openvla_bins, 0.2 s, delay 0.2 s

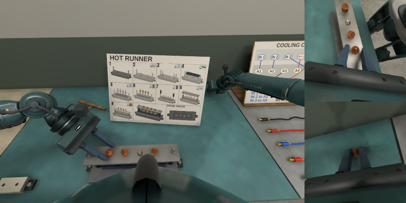R 343 -70 750, -2 15 99, 100 -3 3, 20. L -137 147 385, 67 67 33, -34 67 -66, 30. Base. Camera 504, 0 -70 -71

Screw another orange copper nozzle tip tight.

128 128 128 128 128 128 0 130 129 128 136 111 145 70 128 128 128
